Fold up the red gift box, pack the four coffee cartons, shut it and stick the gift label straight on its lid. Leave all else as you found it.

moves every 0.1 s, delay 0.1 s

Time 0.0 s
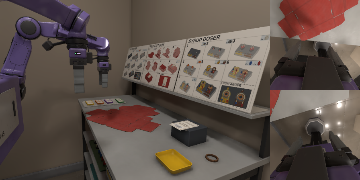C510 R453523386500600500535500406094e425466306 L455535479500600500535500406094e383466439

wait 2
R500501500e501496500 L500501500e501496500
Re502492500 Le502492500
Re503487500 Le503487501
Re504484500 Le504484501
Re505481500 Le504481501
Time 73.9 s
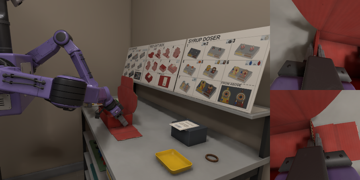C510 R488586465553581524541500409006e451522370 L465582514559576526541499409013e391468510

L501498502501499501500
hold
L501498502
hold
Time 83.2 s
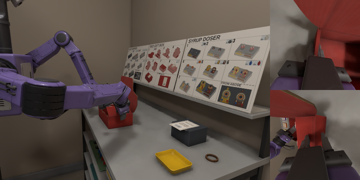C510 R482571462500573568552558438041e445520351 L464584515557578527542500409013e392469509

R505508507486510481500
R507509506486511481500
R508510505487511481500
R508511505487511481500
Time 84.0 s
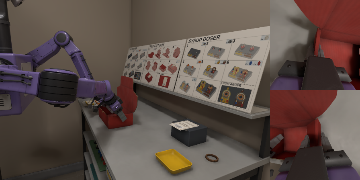C510 R485578466544580540550515415042e450517364 L464584515557578526542500409013e391469509

R508515502491510488500e505509526
R505508501495506493500
hold
R502502500499501499500
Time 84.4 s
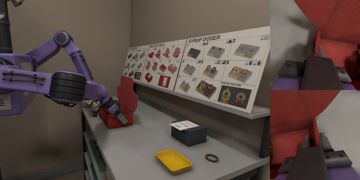C510 R486582467558577528542501409042e452519370 L464584515557578526542500409013e392469510

hold
L501505500
hold
R502501498500500500460
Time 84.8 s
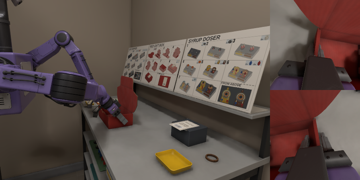C510 R487582467558577527541501409042e452519371 L464584515557578526542500409013e392469510

R505501495500500500460
R506500493500500500464
R505501494498501500500
R503500499
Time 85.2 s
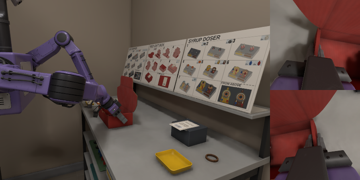C510 R487582465558576529542502409013e451519369 L464584515557578526542500409013e392469509

R503499500
R502498500
R502498500
R502498500
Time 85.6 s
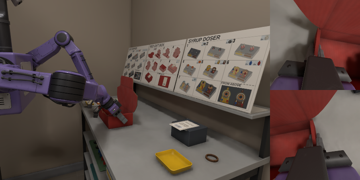C510 R488582465559576527542500409013e451518369 L464584515557578526542500409013e392469510

hold
hold
hold
R502499500501501501508
R502500500
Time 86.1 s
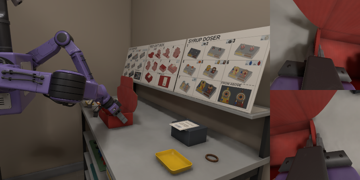C510 R488581465559577527542500409013e451518369 L464584515557578526542500409013e392469510

R502504500
R502509500500501500508
R502511500
R502512501
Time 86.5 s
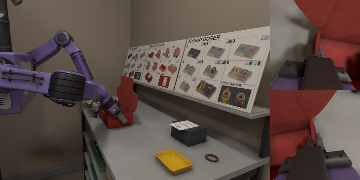C510 R488582465558576527542500409013e451518369 L464584515556578527542500409013e392469509

R502515501500501501508
R502516500500501501508
R502514500
hold
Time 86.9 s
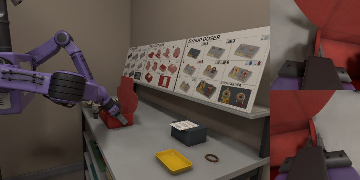C510 R488584465558577527542501409014e451519369 L464584515557578526542500409013e392469509

hold
hold
hold
R502502501500500500500 L502501501500500500500
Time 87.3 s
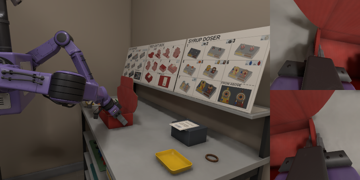C510 R488584465557578527542501409014e452519370 L464584515557578526542500409013e392469509

hold
hold
hold
hold
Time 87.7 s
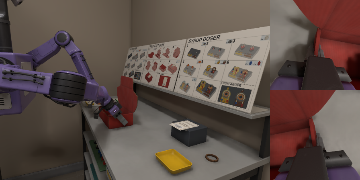C510 R488584465557578527542501409014e452518370 L465584515556578526542500409013e392469509

hold
R500500500500500500500 L500500500
hold
hold
hold
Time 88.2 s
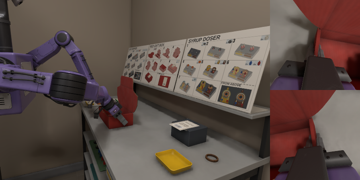C510 R488584465556578527542501409014e452518369 L465584515556578526542500409013e392469509

R501500500500500500514 L500500500500500500540
L500500500500500500540
L500501500500500500540
L501501500500500500514
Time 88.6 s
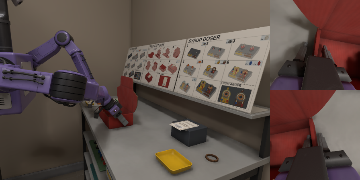C510 R488584465556578526542501409028e452518370 L465584515556578526543500409062e392469509

hold
R500501501
R498497499501501498500 L498496499501501499500
R492487496 L491483496
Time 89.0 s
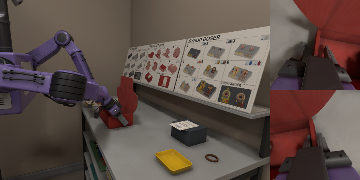C510 R488584465556578527542501409028e452518370 L465584515556578526542500409066e392469509

R485475492501501498500 L483469492
R479463490 L477456490
R477457486501500501500e496483479 L473454493501503501500
R481457479502498505500 L472462503502509504500
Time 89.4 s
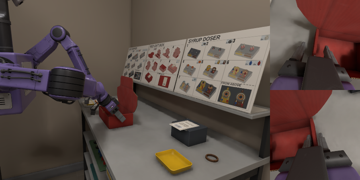C510 R482574462558577527541501409028e451514365 L459572512557578526541500409066e383459506

R488462471503496510500 L472475516503515507500
R495471463504494516500 L473488526503519509500
R499479459505493519500 L474497531503521511500
R502482457506492521500 L475502533504522511500
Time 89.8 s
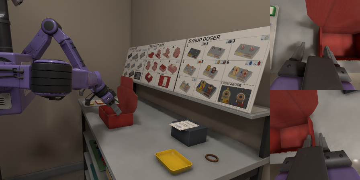C510 R479564451545583533545510411028e445509350 L450566519555582518524506403066e373451509

R503483456507492522500 L476503533504522511500
R504482456507492522500 L476503533504522511500
R503482456507492522500 L475503534504522511500
R503482456507492522500 L475503534504523511500
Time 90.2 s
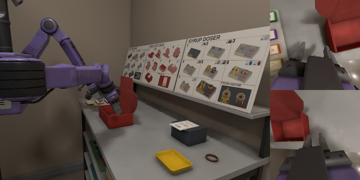C510 R480558437522588542548528417028e436509337 L442567529548587509498512401066e369450514

R502483461507493519500 L475503534504523511500
R502488473505495513500 L475503534504522511500
L475503535504522511500e499502508
L475503535504522511500
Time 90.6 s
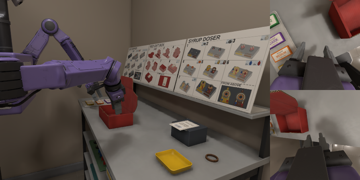C510 R481554427505587548547541422028e431509332 L434568540539592502471514405066e367450518

L475503535504522511500
L475503535504522511500
L475503535504522511500
L474503535505522511500
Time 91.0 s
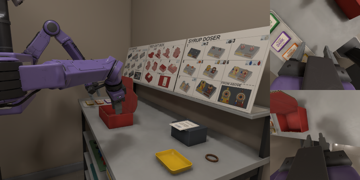C510 R481554427504587548547541422028e431509332 L427569551528596498447513416066e367451522

L474502535505522511500
L474502536505522511500
L475502536504523511500
L475503536504523511500e504509513
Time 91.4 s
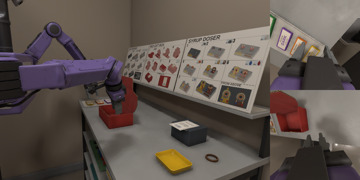C510 R481554427504587548547541422028e431509332 L418569563515599497426509433066e367453526

L475502536504522511500e504509512
L474502536504522511500e504509511
L477501532504520510500e503508511
L484501522e502505507
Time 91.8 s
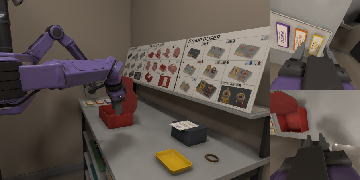C510 R481554427504587548547541422028e431509332 L411570574503600499412502453066e368456530

Le502503503
hold
hold
L500499500500500500500
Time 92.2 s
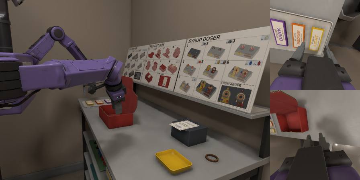C510 R481554427504587548547541422028e431509332 L409570577500600500409500459066e369457531

L500500500
hold
hold
R499500500
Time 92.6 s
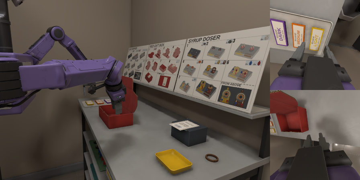C510 R481554427504587548547541422028e431509332 L409570577500600500409500459066e369457531

R498499500 L499499500
hold
hold
hold
hold
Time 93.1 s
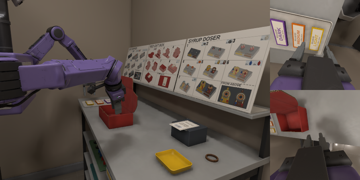C510 R480554427504587548547541422028e431509331 L408570577500600500409500459066e368457531

L498515500
L497530501
L497540501
L498539501
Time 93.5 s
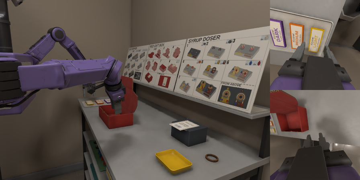C510 R480554427504587548547541422028e431509331 L408577577500600500409500458066e370460534

L499532501
L499525500
L499515499
hold
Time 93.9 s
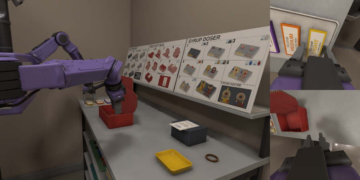C510 R480554427504587548547541422028e431509331 L407586577500600500409500458066e373465538

hold
hold
L500500500
hold
L500500500500500500460
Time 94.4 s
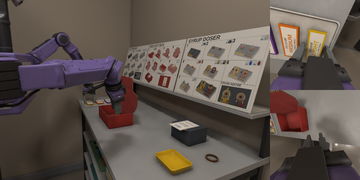C510 R480554427504587548547541422028e431509331 L407587577500600500409500459066e373466538

L500500500500500500460
L500500500500500500460
L500500500500500500490
L500500500500500500490
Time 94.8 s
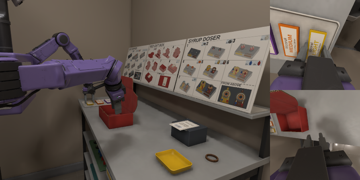C510 R480554427504587548547541422028e431509331 L407587577500600500409500459047e373466538

L500500500500500500490
L500500500500500500490
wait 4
L502479498
L506460492e492477478
L516452478
L526460461
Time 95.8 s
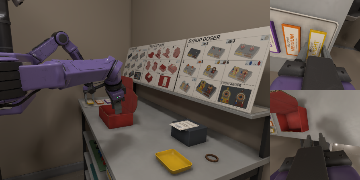C510 R480554427504588548547541422028e431509331 L409580576501600500409501459047e371460533

L536471449
L541479444
L543482442499499501500
L542484441
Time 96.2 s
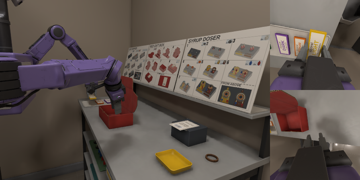C510 R480554427504588548547541422028e431509331 L420570561500600501409500458047e375456520

L542484440e514498460
L542486439
L541489439
L541493438
